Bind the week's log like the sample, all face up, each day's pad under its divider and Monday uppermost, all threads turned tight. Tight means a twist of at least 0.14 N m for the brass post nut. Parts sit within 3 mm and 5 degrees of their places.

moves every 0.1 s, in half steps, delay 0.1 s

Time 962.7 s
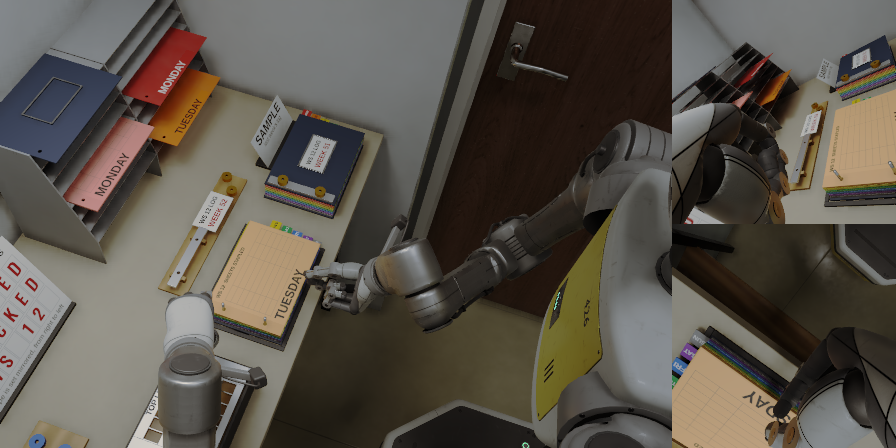C555 R510758405409529529527596491000t517540633i518562635m507548568r489546561e607764427 L467742366495596526520527406000t525432594i524442609m506457569r489459563e493662254

R462452575503500508500i500500501m500500506r500499506e474482543 Lt499502508
R448472600m500500504r500499506e478478558 Lt498504510
R443482611500500504500m500500503r500499505e481472566 Lt499501508
R443484611500500504500m500500502r500499504e484470565 Lt499501508
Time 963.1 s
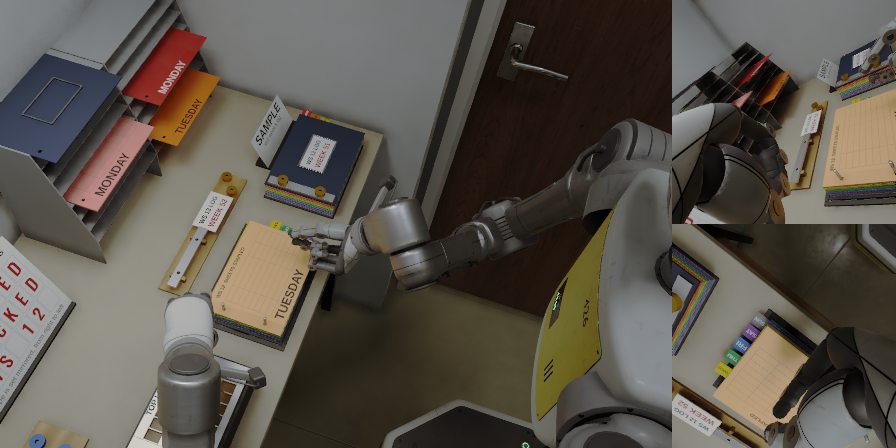C555 R501751420408525530524597492000t517539634i518562636m507547574r489545568e603761434 L467742366495596526520527406000t525433594i524442610m506457569r489459563e492662254

R443484611m500500502r500499502e481468561 Lt499501508
R443484611501500503500m500500502e478466558 Lt499502510
R443484611m499499503e479464556 Lt499502509
R443486611501500503500m499500502e477462551 Lt498504511
